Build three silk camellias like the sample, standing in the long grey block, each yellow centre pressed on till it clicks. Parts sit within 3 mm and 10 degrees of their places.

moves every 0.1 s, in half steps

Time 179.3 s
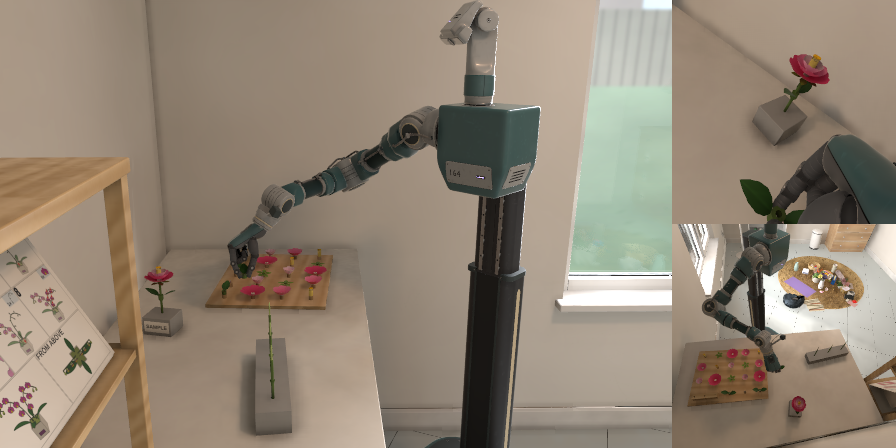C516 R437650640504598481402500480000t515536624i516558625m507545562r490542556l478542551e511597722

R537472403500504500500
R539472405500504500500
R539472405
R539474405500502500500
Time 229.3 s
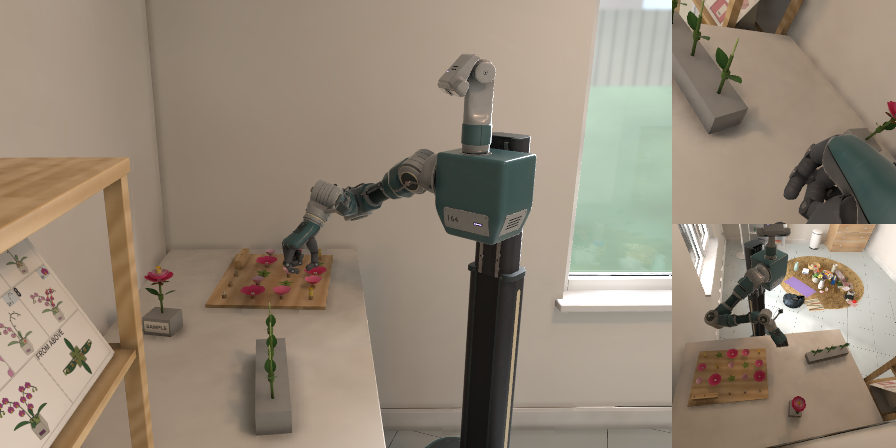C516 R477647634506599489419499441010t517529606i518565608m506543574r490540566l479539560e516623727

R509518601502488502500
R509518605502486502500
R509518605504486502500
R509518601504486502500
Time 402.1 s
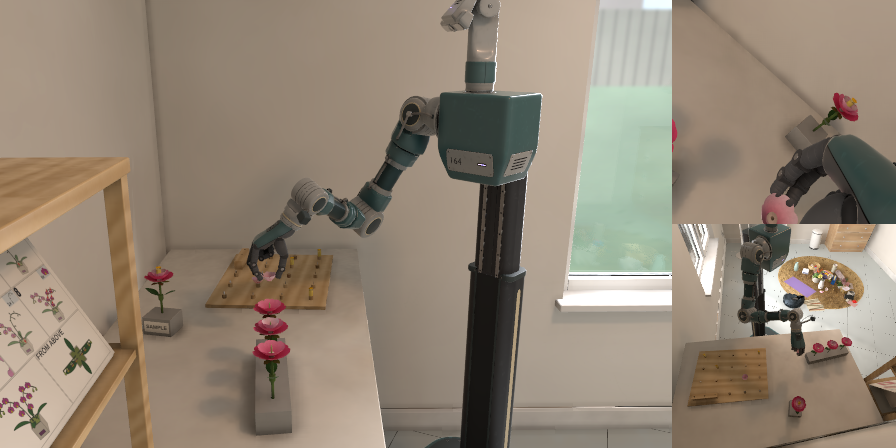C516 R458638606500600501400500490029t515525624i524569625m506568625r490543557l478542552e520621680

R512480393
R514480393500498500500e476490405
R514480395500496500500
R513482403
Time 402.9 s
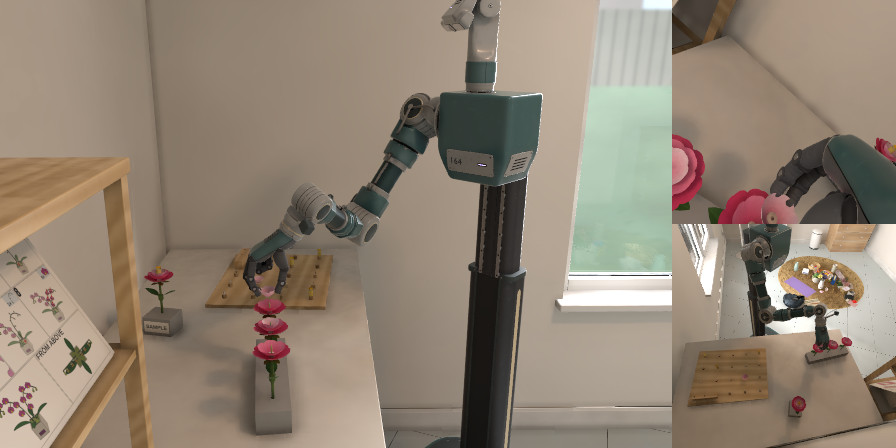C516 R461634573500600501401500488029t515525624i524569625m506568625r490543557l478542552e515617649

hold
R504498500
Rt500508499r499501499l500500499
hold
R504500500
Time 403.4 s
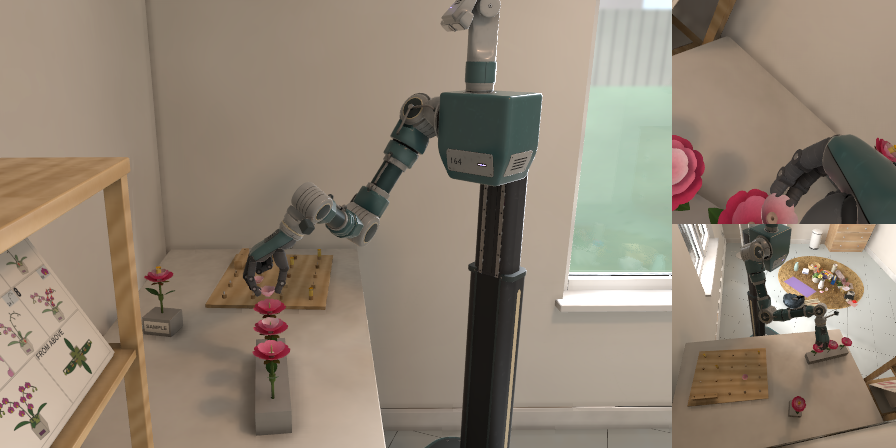C516 R461634573500600500401500488029t515524624i524569625m506568625r490543556l478542551e515617649

R504500502
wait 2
R504498500
hold
R504500500
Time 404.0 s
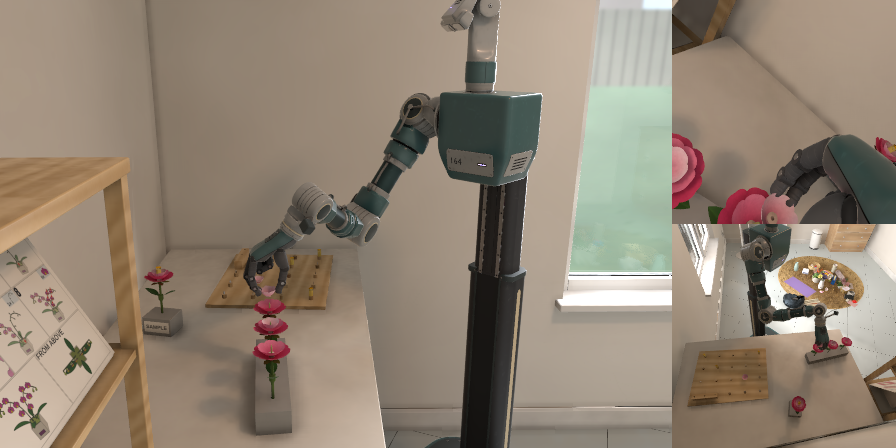C516 R461634574500600500401500488029t515524624i524569625m506568625r489544556l478542551e515617649

R504506498
R506510497t501507499r500499501l501500501
R506510497
R506508499
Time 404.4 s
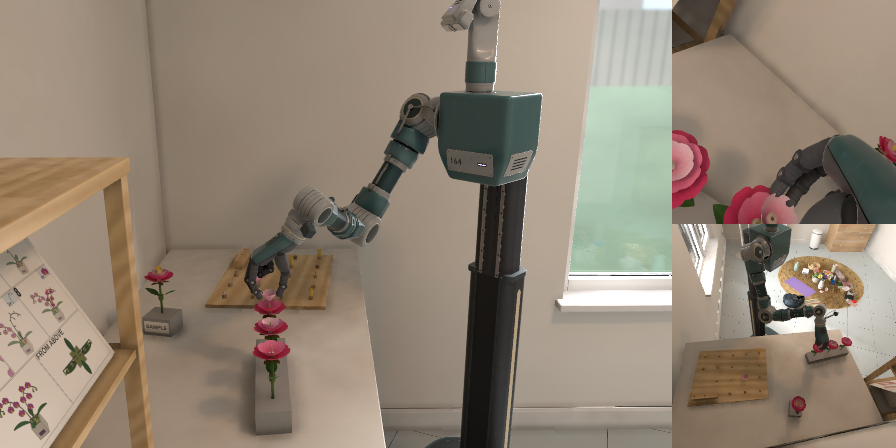C516 R462636573500600501401500488029t515524624i524569625m506568625r490543557l478542551e516618649

R504506498m500497499
R502504500i500496499
R502504500
R504504500t501507499l500499501
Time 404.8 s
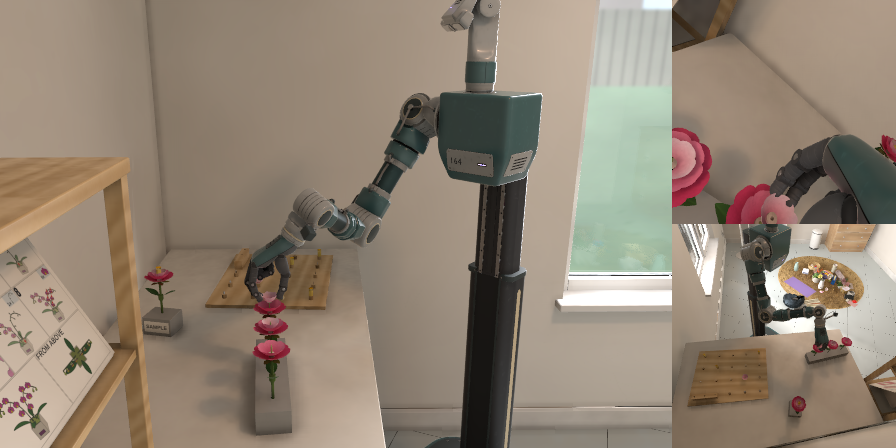C516 R462638573500600500401500488029t515524624i524568625m506568625r490543557l478542552e516618649

R504504500
R504504500
R502506500r500500501
R502506500
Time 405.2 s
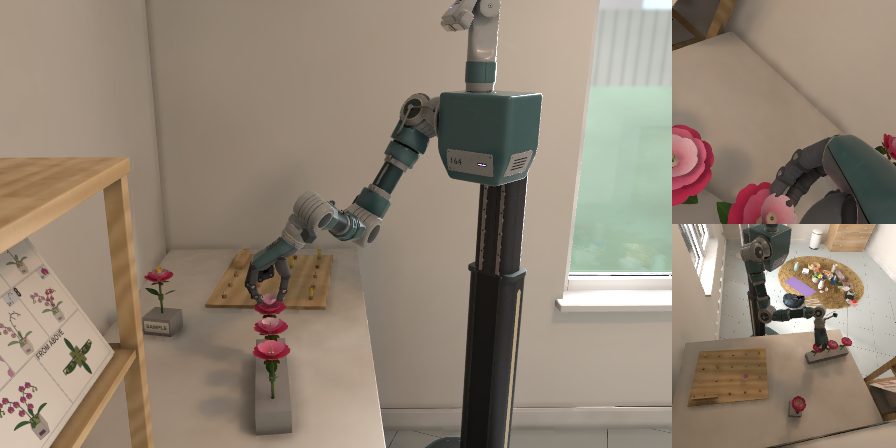C516 R462639573500600500401500488029t515524625i524568625m506568625r490542558l478541552e516618649

hold
Rm500498499
hold
hold
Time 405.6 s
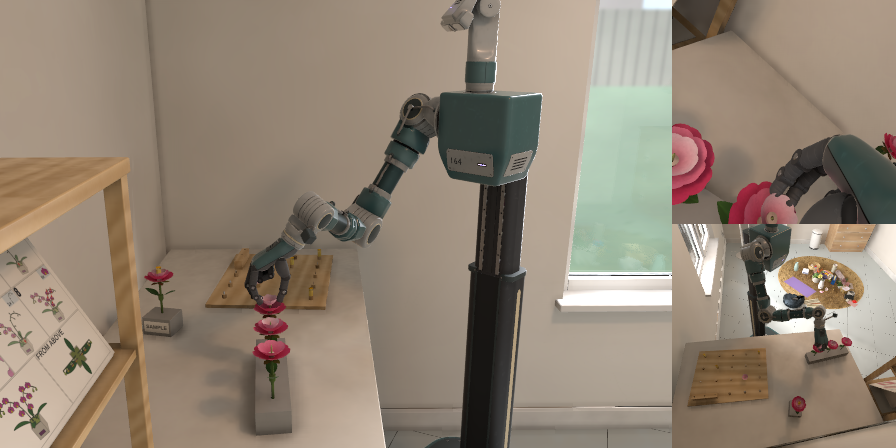C516 R462639573500600500401500488029t515524625i524569625m506568625r490542558l478541553e517619650

Rt500503500i500498500m500499500
Rt500499500i500499500m500499500
Ri500501500m500501500
Rt500499500i500502500m500502500
Rt500498500i500503500m500503500
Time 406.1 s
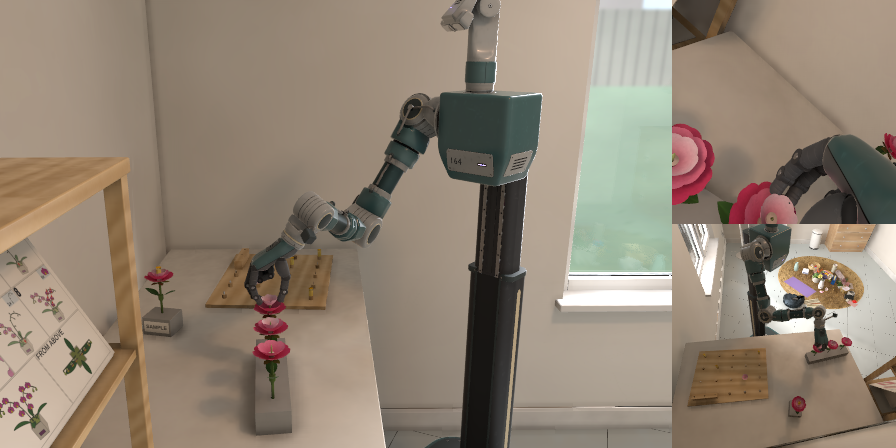C516 R462639573500600500401500488032t515522625i525570625m507569625r490542558l478541553e517618650

Rt500497500i500503500m500503500
Rt500495500i500505500m500506500r500499503l500499502
Ri499504500r500498504l501498503
Ri499503500r500499503l501498503
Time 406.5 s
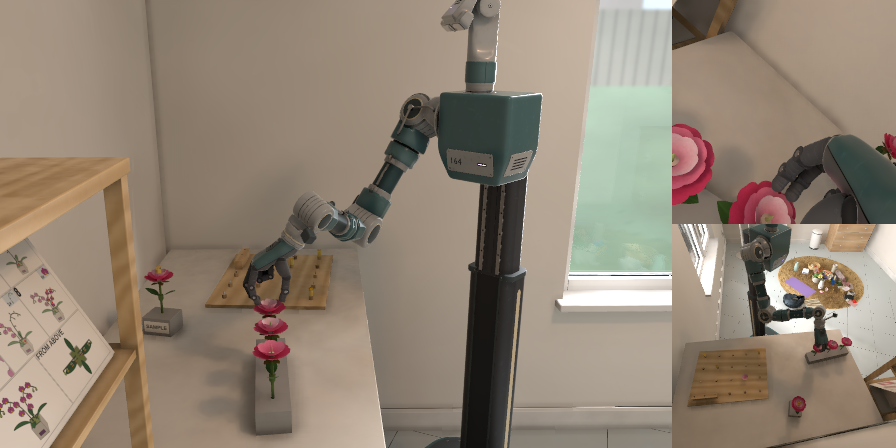C516 R462639573500600500401500488042t514518625i524575626m507575625r490541560l478540554e517618650

Rr500500502l501498503
Rr500500502l500500502
Rl501500502
R504488502r500500502
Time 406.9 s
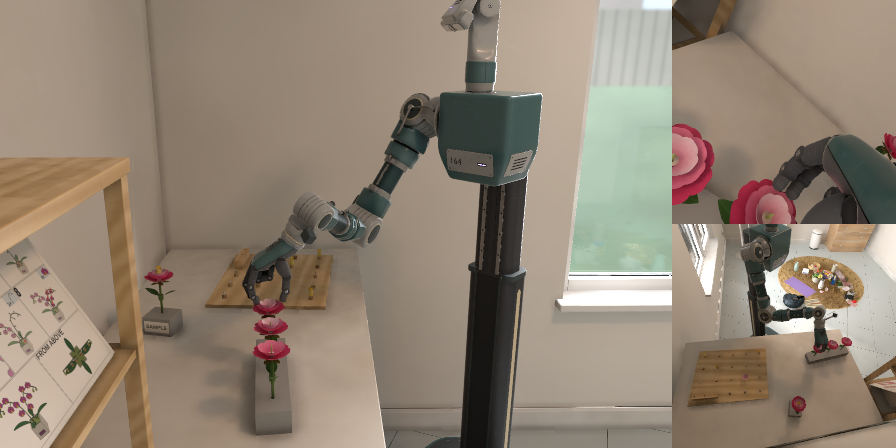C516 R462639573500600501401500488044t514517625i524576626m507576625r490541563l479538558e517618650

R503472506r500500502l501500502
R497470528r500500502
R490484563500496500500
R486498589500494500500r500499501l500501501e492506586
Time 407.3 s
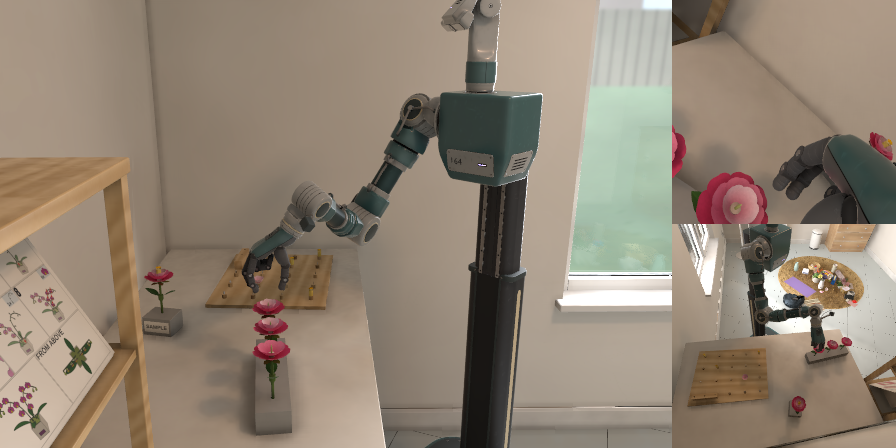C516 R460635582500600500401500486044t515517625i524576626m507576625r490541565l479538559e515619655

R485506599500492500500
R485512601500490500500
R485518599500490500500
R485520597500490500500
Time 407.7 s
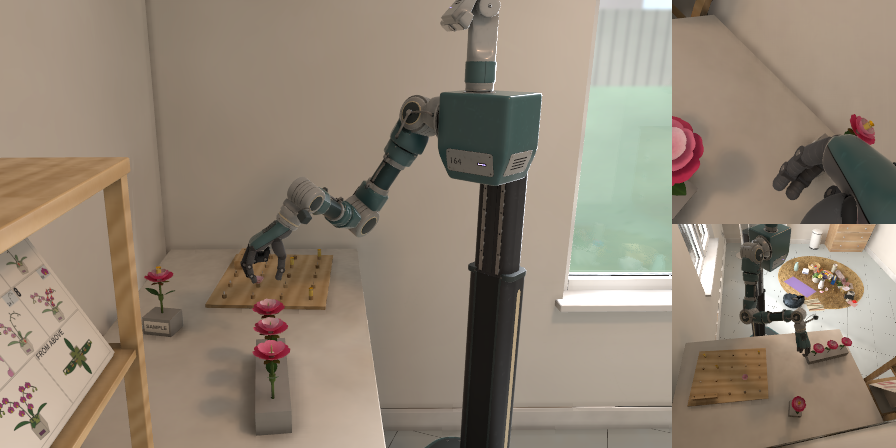C516 R456638605500600500402500479044t515517625i524576626m507576625r490540566l479539560e516619677

R485522597500488500500
R485524597500488500500
R485526597500488500500
R485526597500488500500
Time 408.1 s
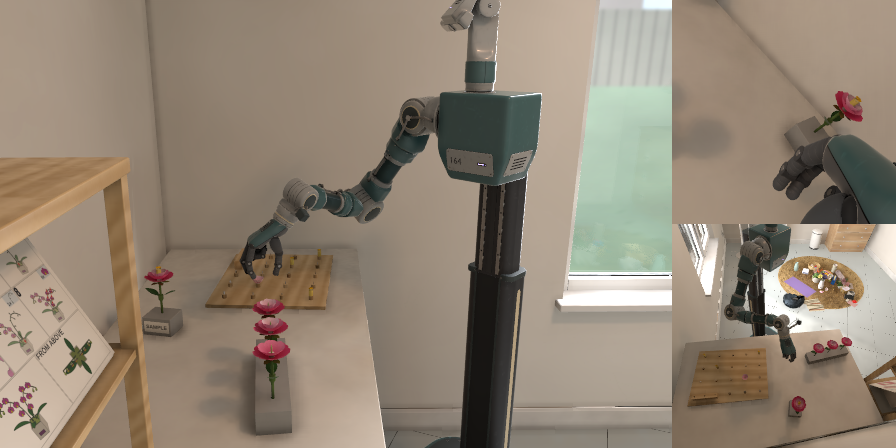C516 R452644626500600500404500470044t515517625i524576626m507576625r490540566l479539560e521615698

R483526597500486502500
R483526597502486502500
R485526597500488500500
R483524595500488500500
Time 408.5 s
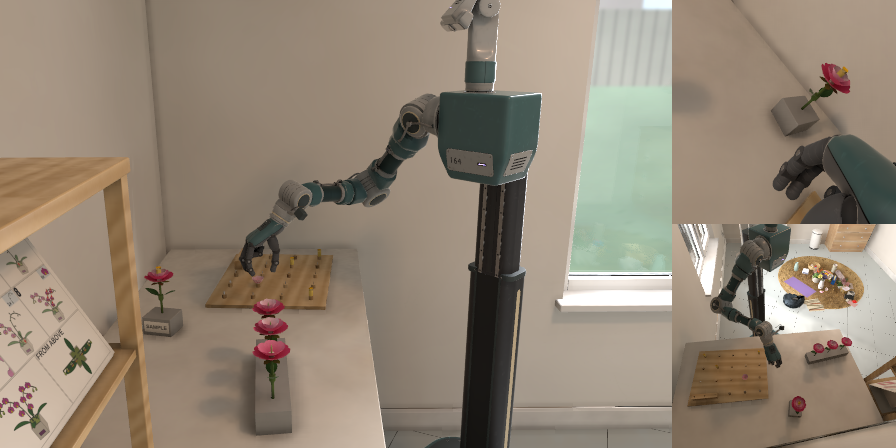C516 R448650648500600500408500461044t515517625i524576626m507576625r490540566l479539560e527607716

R483524597500488500500
R483526597500488500500
R483526597500490500500
R483526597500490500500
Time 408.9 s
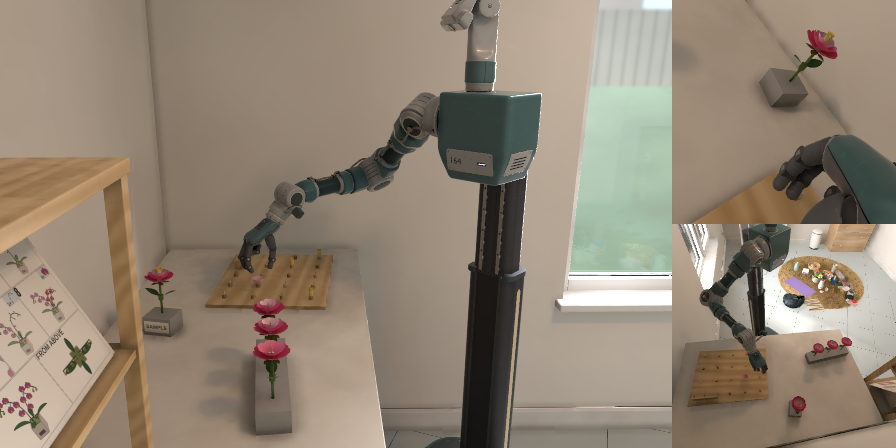C516 R444656670500600500412500453044t515517625i524576626m507576625r490540566l479539560e531598728

R483526597500490500500
R484528593500492502500
R486530587500494502500
R490532565502496500500
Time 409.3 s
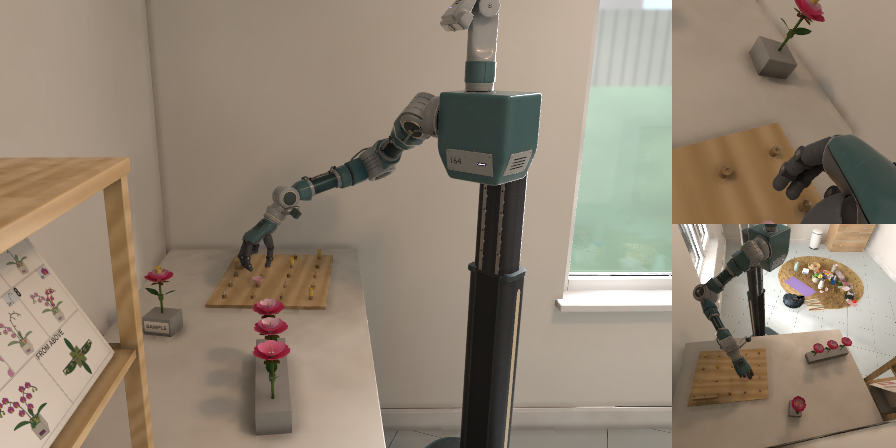C516 R440662690500600499414499448044t514517625i524576626m507576625r490540566l479539560e533591733

R493534535502498500500
R497528512
R502514502
hold
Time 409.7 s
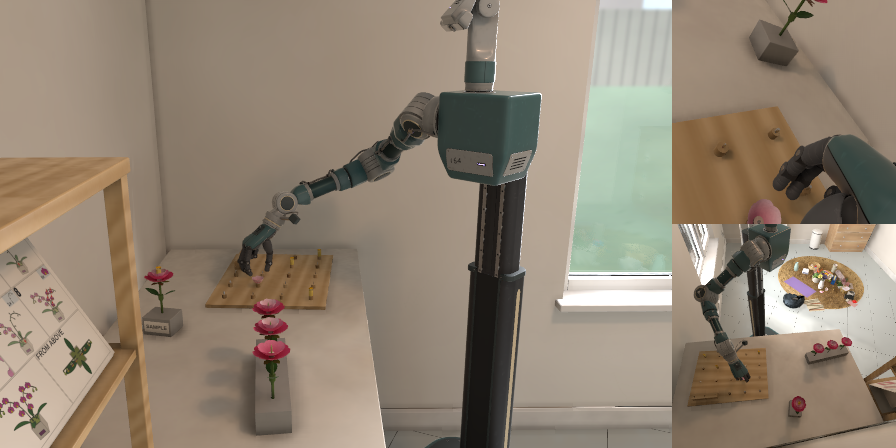C516 R439667693500600500415500448044t515517625i524576626m507576625r490540566l479539560e532591733

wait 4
R500498496
hold
hold
hold
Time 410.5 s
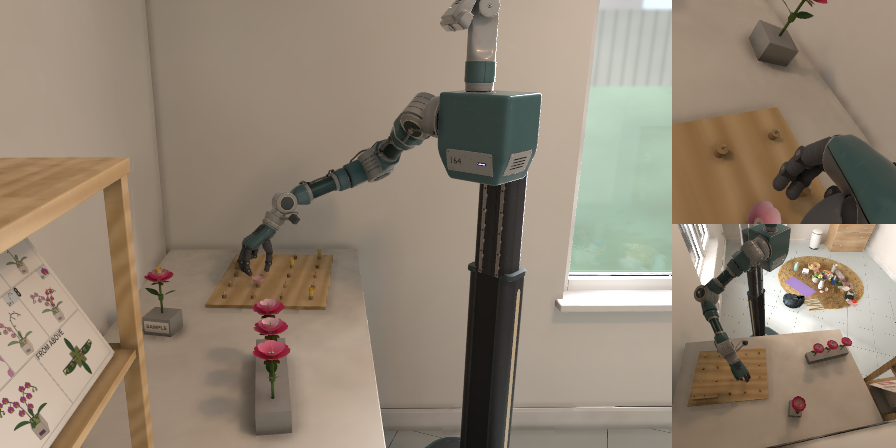C516 R439667693500600500415500448044t515517625i524576626m507576625r490540566l479539560e532591732

R504514500500498500500
R504528500
R502530500e491508491
R502520500
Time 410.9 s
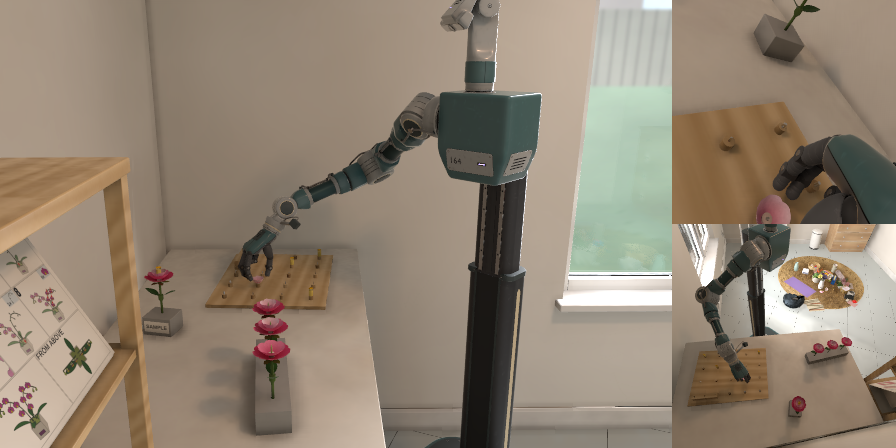C516 R439672693500600500415500447044t515517625i524576626m507576625r490540566l479539560e531593731

R502510500
hold
hold
Rt500504500i500497500m500497500
Rt500506500i500495500m500495500
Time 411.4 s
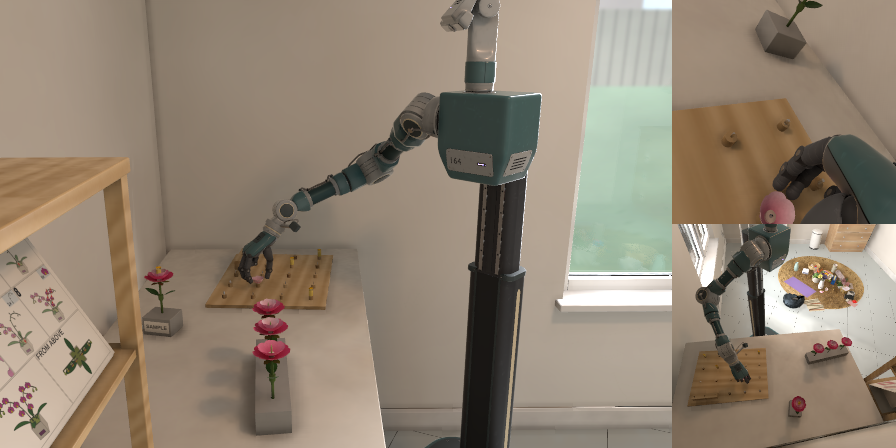C516 R439673693500600500415500447043t515517625i524576626m507576625r490540566l479539560e531593731

Ri500495500m500495500
Rt500506500i500495500m500495500
Rt501504499i500498499m500498499l500500499
Rt501508498i500496499m500497499r500500498l500500498
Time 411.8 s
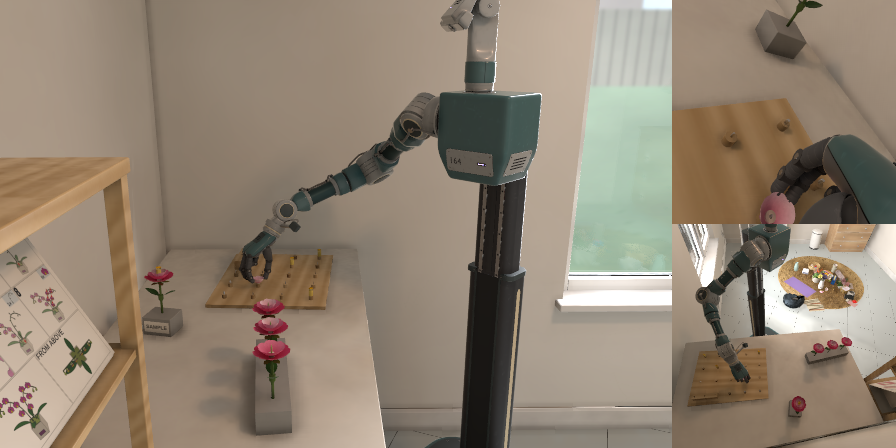C516 R439673693500600500415500447032t515523625i524570625m507570625r490540566l479539560e531593731

Rt501509498m500496499r500500497l501500497
Ri499496499r500500497
Ri499495499r500500497l501501497
Rr500500497
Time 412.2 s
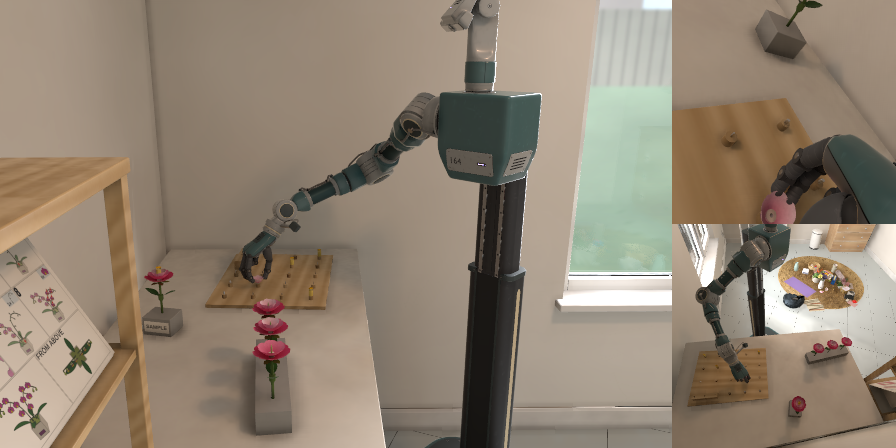C516 R439673693500600500415500447029t515525624i524570625m507570625r490540563l479540557e531593731

Rr500500497l500500498
Rr500500497l500500498
R502488498
R502474496r500501497l500501498
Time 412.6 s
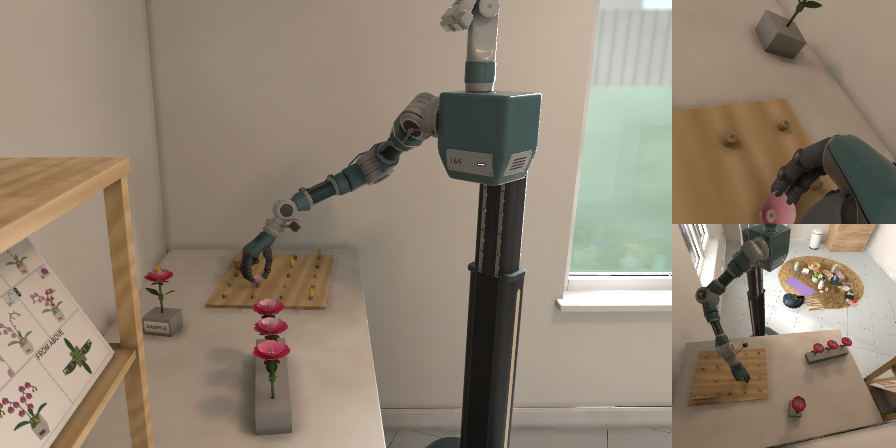C516 R439672693500600500415500447029t515525624i524570625m507570625r490540559l479540554e531593731

R505460492
R506450482
R511454449t500507499m500496499r500501499l500501498
R516462415500498500500
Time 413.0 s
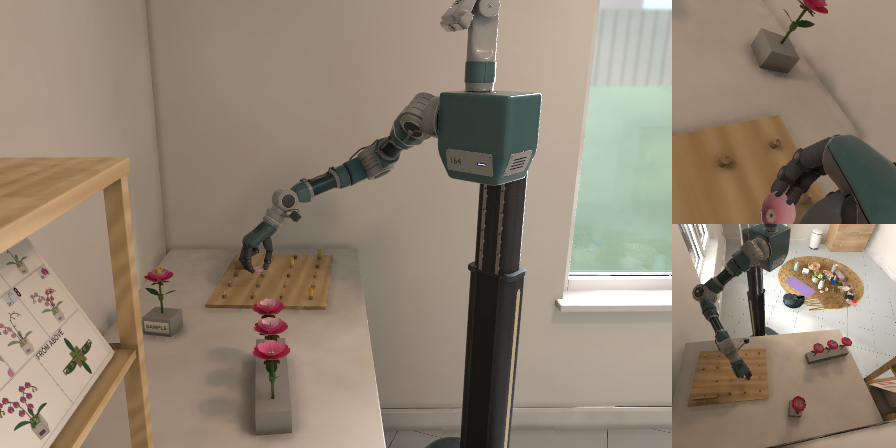C516 R440663688500600500415500447029t515525624i524569625m507569625r490541557l478541552e532590734

R519468397
R520470393500498498500t500508498r499501499
R520470395500498498500
R520468395500496500500
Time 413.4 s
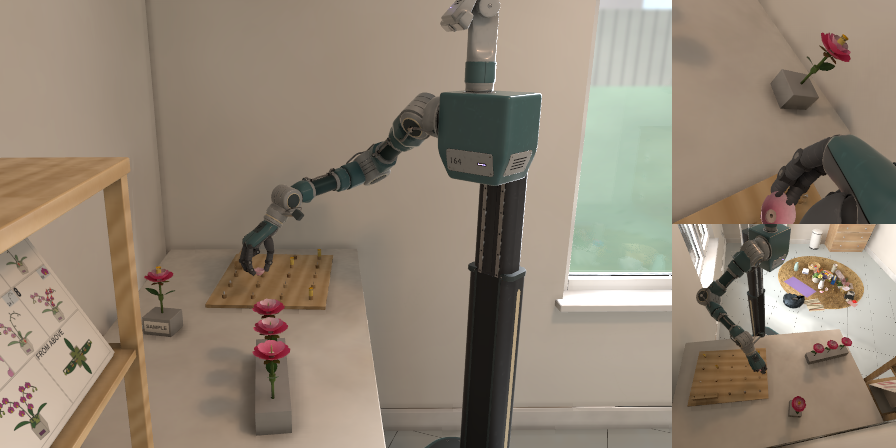C516 R444656665500600500416500446029t514525624i524569625m507569625r490542556l478542551e528594729

R522470396
R522470396500498500500
R520470395500496500500
R519470395
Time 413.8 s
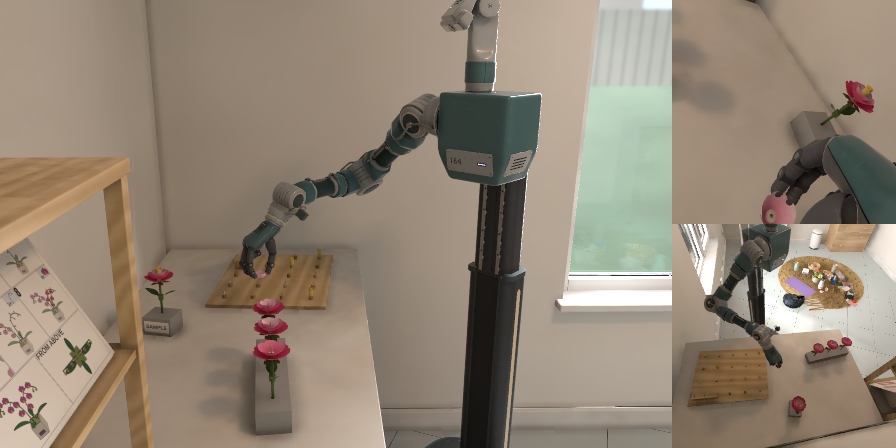C516 R448650642500600500417500444029t514525624i524569625m507569625r489542556l478542551e521600719

R519470397500496500500
R519468397
R519470397498496500500
R519470395498496500500
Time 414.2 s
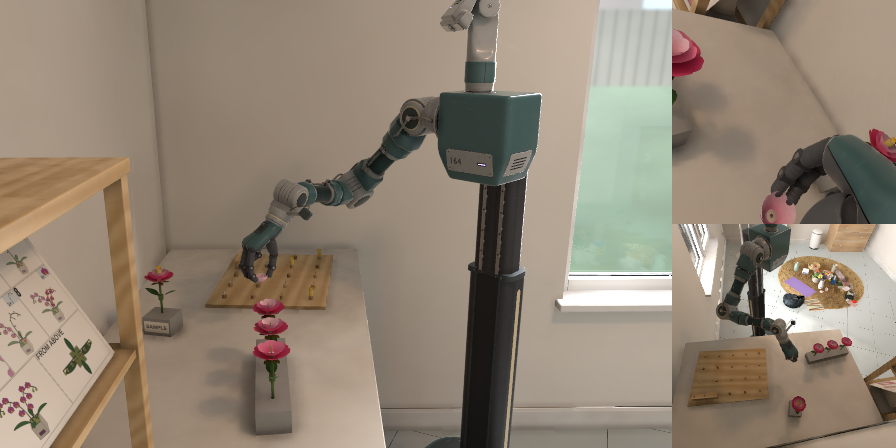C516 R451644619500600500419500442029t514525624i524569625m507569625r489542556l478542551e513607704

R519470397500496500500
R519470397500496502500
R520470395
R521468396498498500500
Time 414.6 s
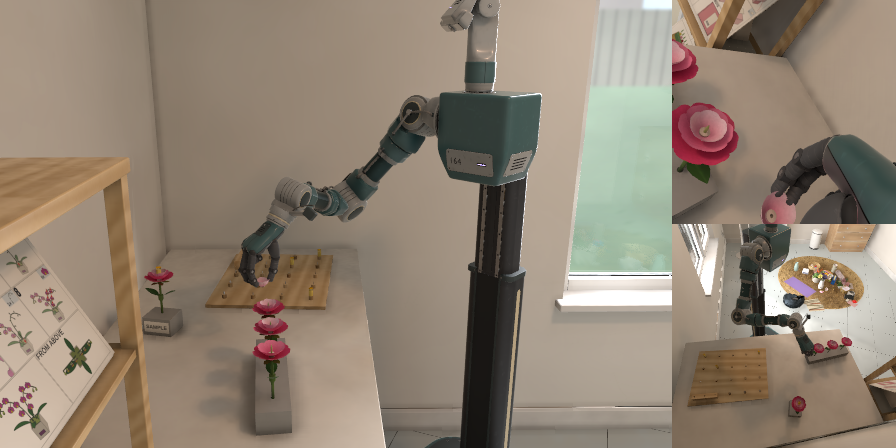C516 R455637596500600500420500439029t514525624i524569625m507569625r489542556l478542551e507611684

R519468397500496500500
R519470397500496500500
R520470395500496500500
R520470395
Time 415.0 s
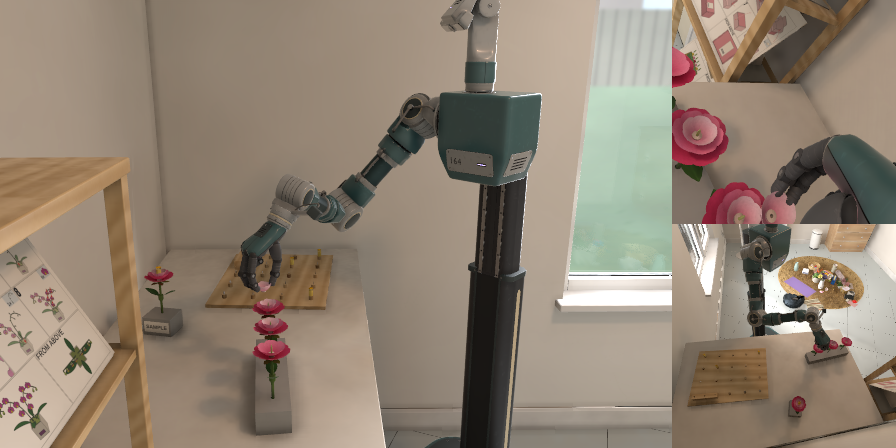C516 R459631573501600500422501437029t514525624i524569625m507569625r489542556l478542551e504611662

R519468397498498502500
R519470397498496502500
R520472395
R520474393500498500500
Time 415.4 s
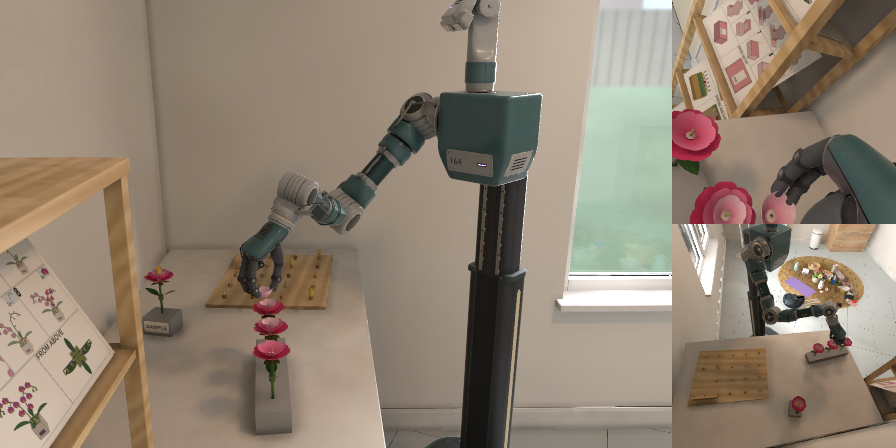C516 R462625550500600500424500435029t514525624i524569625m507569625r489542556l478542551e503606641

R522482394500498500500e496450413
R520494395e499446420
R514522409498498502500e514462429
R515546425
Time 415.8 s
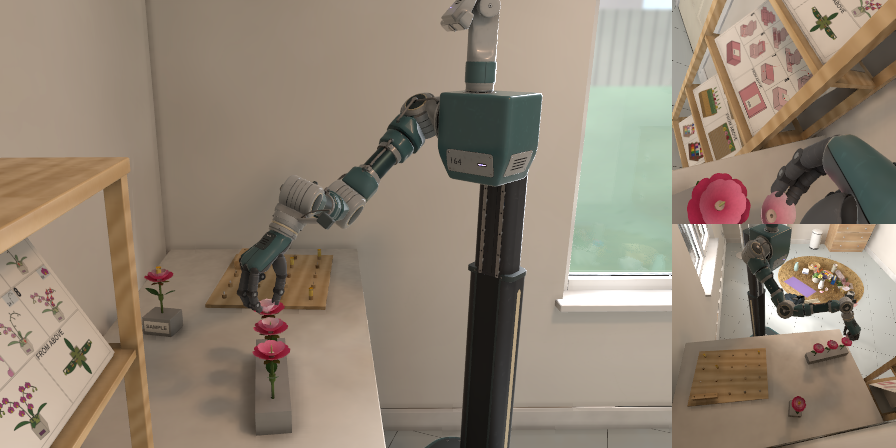C516 R466624527500600501425501434029t514525624i524569625m507569625r489542556l478542551e505596623

R512554455
R506544480
R502528498
hold
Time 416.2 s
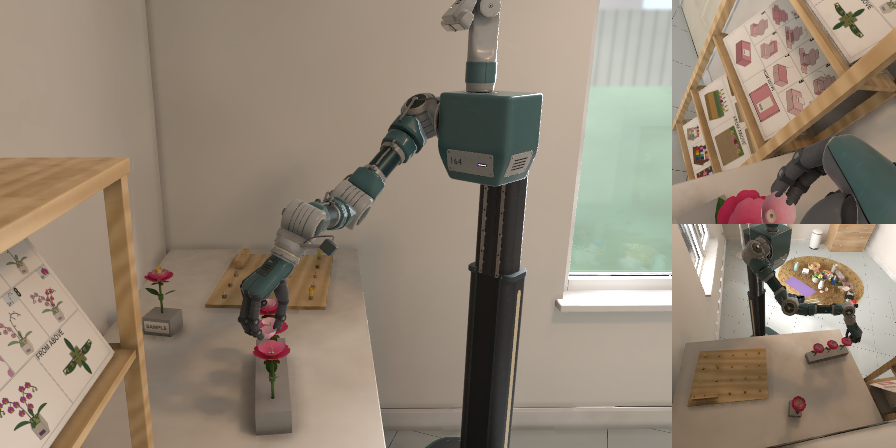C516 R467634521500600500425500434029t514525624i524569625m507569625r489542556l478542551e508596618

hold
hold
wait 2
Rt502507499r500501500
R504498502
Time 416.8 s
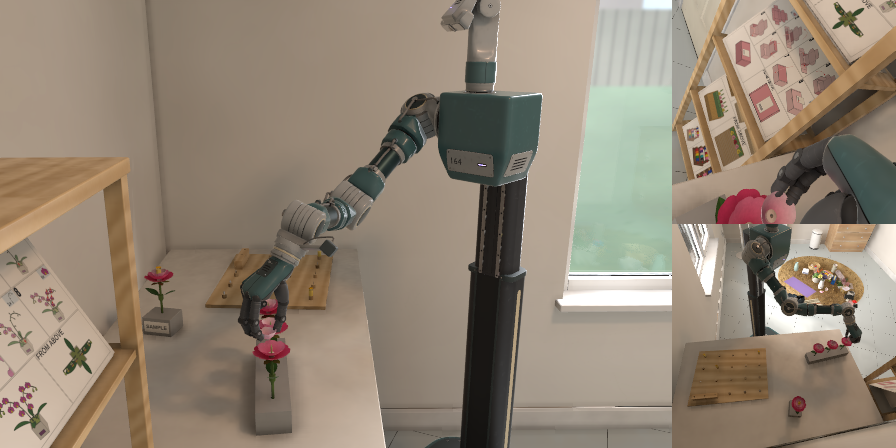C516 R467634521500600500425500434029t514525624i524569625m507569625r490542556l478542551e508596618

hold
hold
hold
R504500500
R506504501
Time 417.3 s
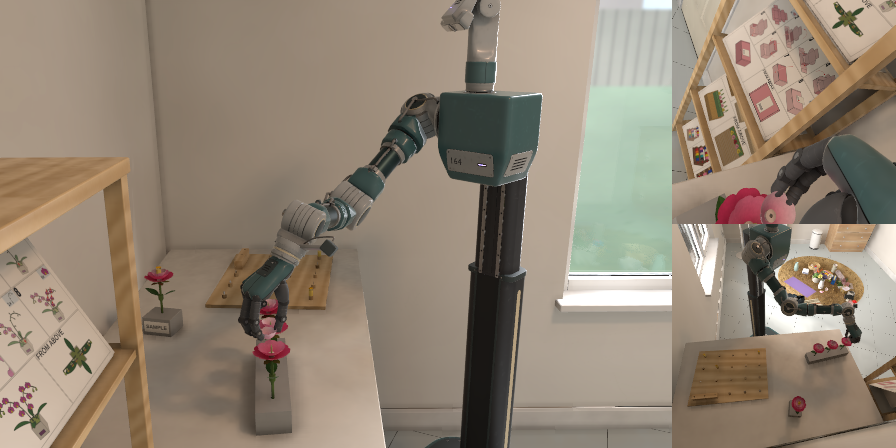C516 R467634522500600500425500434029t516525624i524569625m507569625r490543556l478542551e508596618

R508506503t499508499
R510506503
R508506503
R508508503
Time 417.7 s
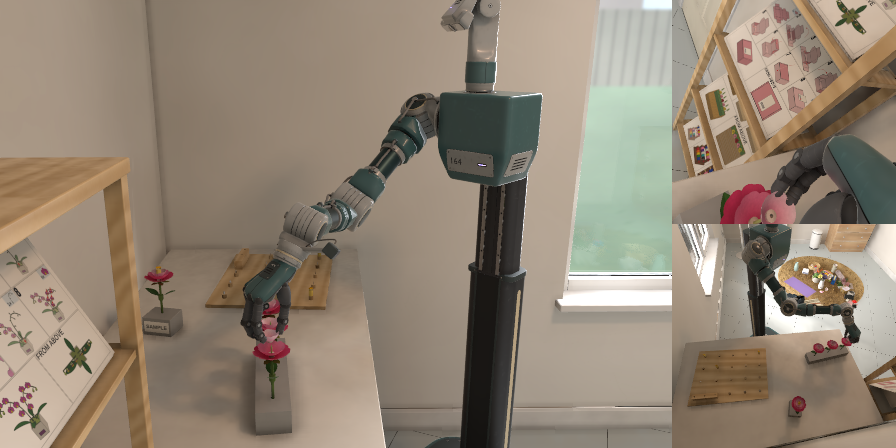C516 R468636522500600500425500434029t514525625i524569625m507569625r490543556l478542551e509597619

R506508501
R504506500
R504504500
R504504500
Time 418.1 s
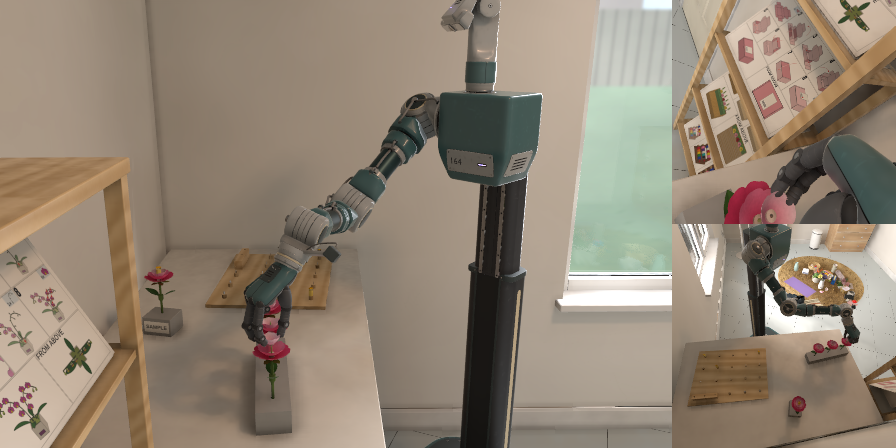C516 R469637522500600500425500434029t514525625i524569625m507569625r490543556l478542551e509598619

R504504500
R504504500
R502504500
R502506500
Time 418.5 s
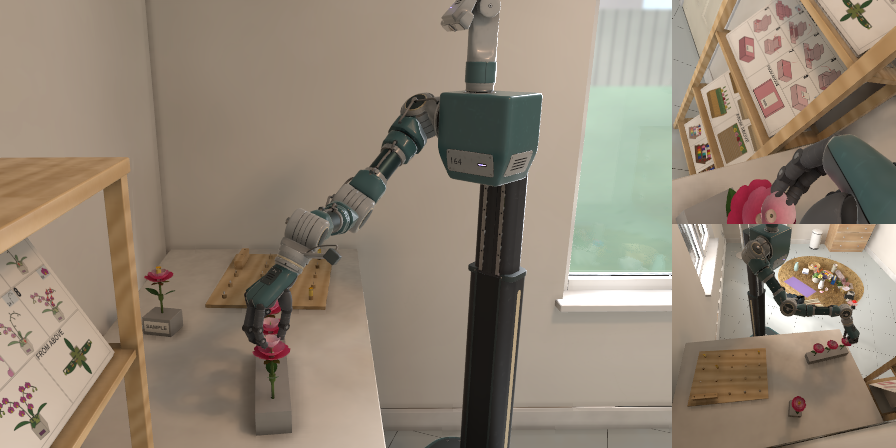C516 R469639522500600500425500434029t514525625i524569625m507569625r490543556l478542551e510598619

hold
Rt502508498i500497500m499496498
hold
hold
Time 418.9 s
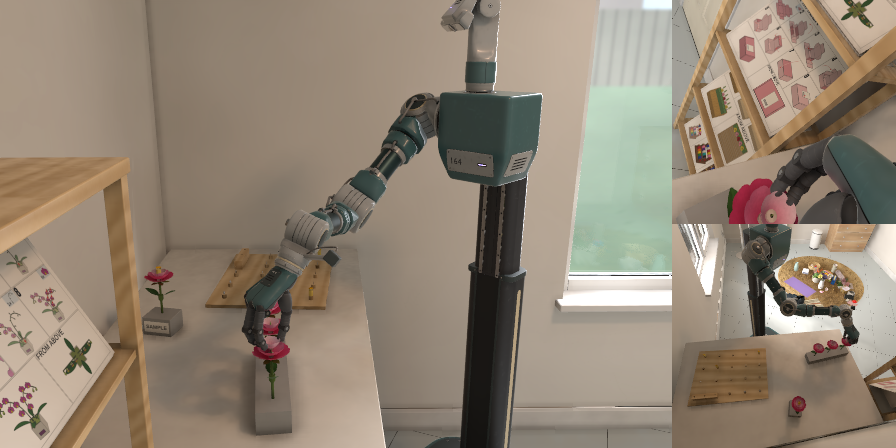C516 R469639522500600500425500434029t515525624i524570625m506569625r490543556l478542551e510598619

hold
R502500500t500503500i500498500m500498500
Rt499500500i500499500m501500500
Rt500499500i500501500m500501500
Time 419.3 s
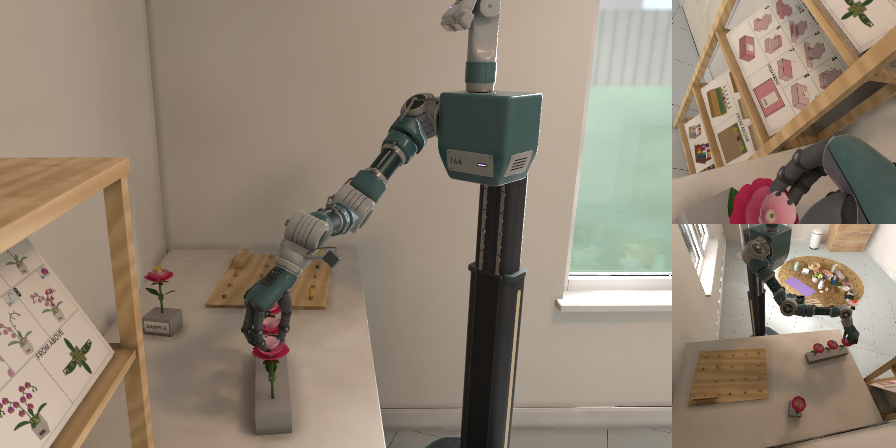C516 R469639522500600500425500434030t515524625i524570626m506569625r490543556l478542551e510598619

R504498500t500499500i500502500m500502500
Rt500498500i500503500m500502500
Rt500497500i500503500m500503500
Rt500495500i500505500m500505500r500499502l500499503
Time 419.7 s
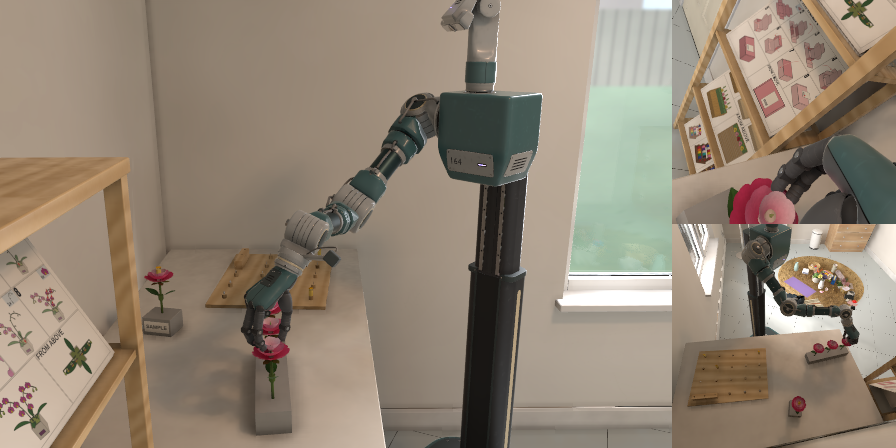C516 R469639522500600500425500434035t515522624i524573626m506572625r490543556l478542551e510598619

Rr500498506
Rt500497500r500499505l501498506
Rl501499504
R504488504r500500502l500500503
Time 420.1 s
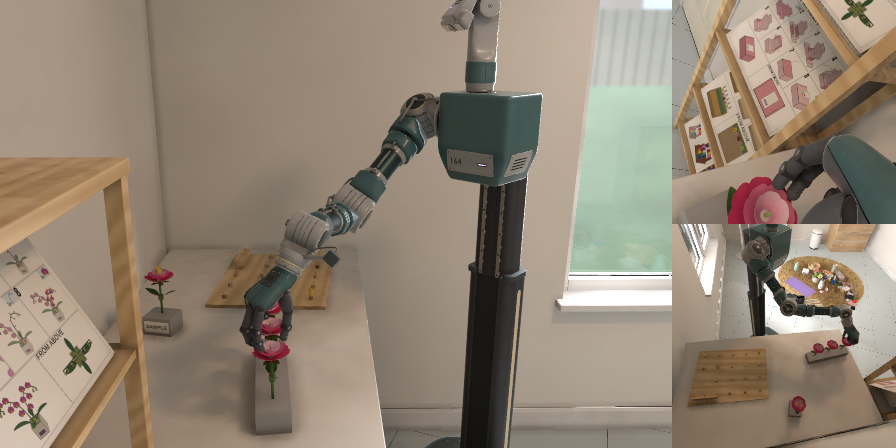C516 R469639522500600500425500434043t515518624i524577626m506576625r490541562l478540556e510598619

R503472508r500500502l500500502
R505468533500504500500r500500502
R510482569500508500500r500500502
R511496595502514500500r500500502l501500501
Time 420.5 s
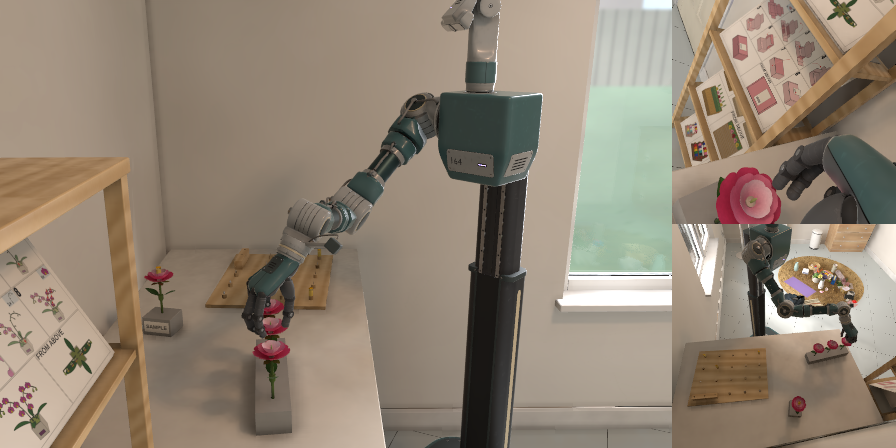C516 R469634529500600500423500436043t515518624i524577626m506576625r490541564l478540558e508602626

R511500605502516500500
R512502608500518500500r500499501e494536586
R512504608500520498500r500499501l500499501
R510502607502522498500
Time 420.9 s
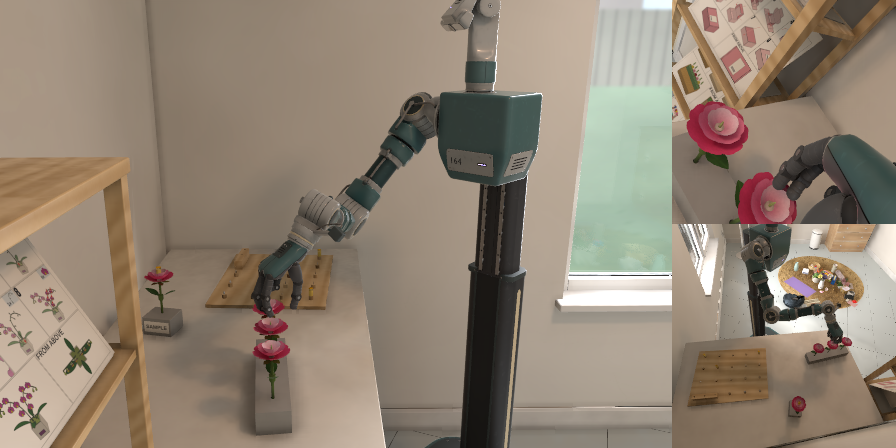C516 R471635553500600499415499447043t515518624i524577626m506576625r490540566l479539559e507611645

R512502608502524498500
R512502608502526500500
R512504610502526500500
R510504609502526500500
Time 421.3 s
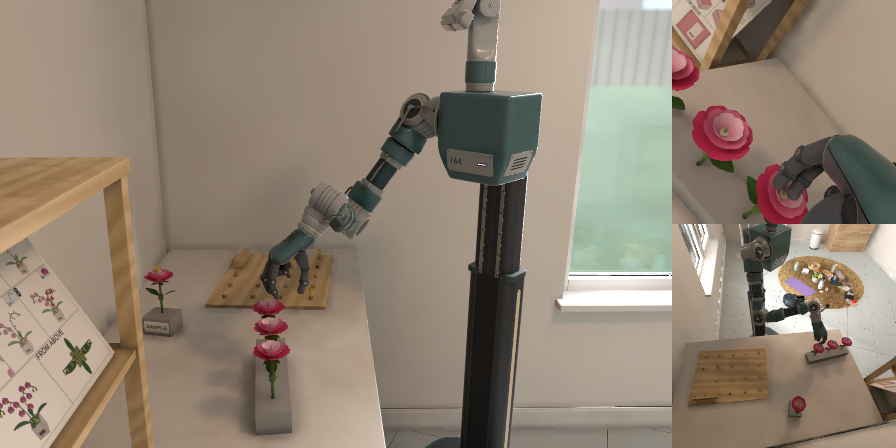C516 R473635576500600499407500464043t515518624i524577626m506576625r490540566l478539560e510616663

R510506607502528498500
R510508607502530498500e519506580
R510510607502530500500e521502582
R510512607502530500500e527500583
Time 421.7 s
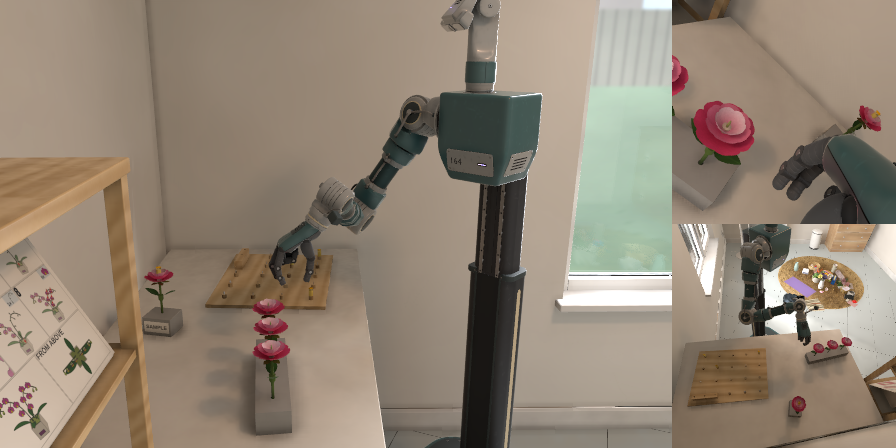C516 R474637600500600500401500485043t515518624i524577626m506576625r490540566l478539560e515618681

R511514605500532500500e533496579
R511516605500532500500
R511516605502532500500
R511516605502532500500
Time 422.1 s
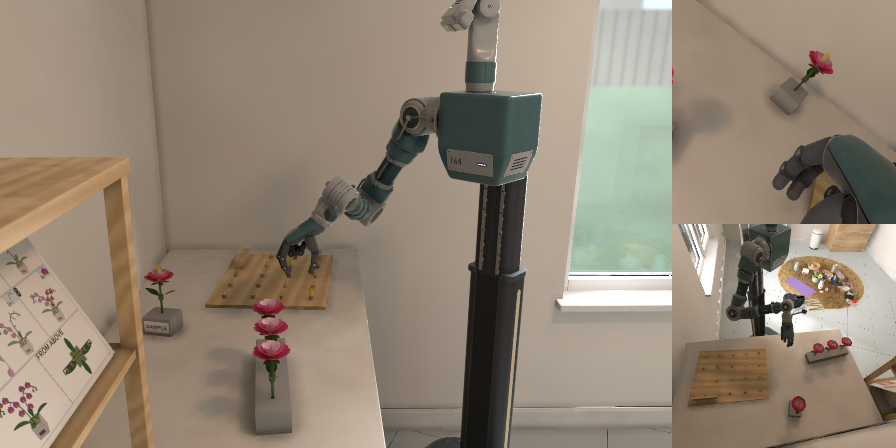C516 R476640623500600499400500508043t515518624i524577626m506576625r490540566l478539560e523616698

R509516605502534500500
R509516605502534500500
R511516605502532500500e550474569
R511516603502532500500
